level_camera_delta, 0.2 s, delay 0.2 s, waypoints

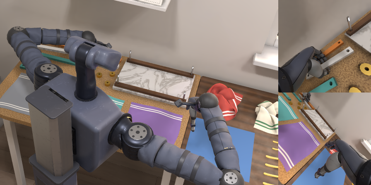R 309 1213 1144, 0 100 0, -4 0 100, 96, tips 15 -12 123, 21 106 124, 4 106 125, -13 107 122, -28 104 102. L -101 1346 1648, 0 100 -1, -32 -1 -95, 27, tips 15 -25 124, 21 -68 125, 4 -67 125, -12 -68 122, -28 -70 109. Base. Camera 2144, 5 69 72, 100 -8 0

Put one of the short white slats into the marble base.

R500500500 L500503500500499501501t500500500i500500500m500500500r500501500l500500500 B501500500
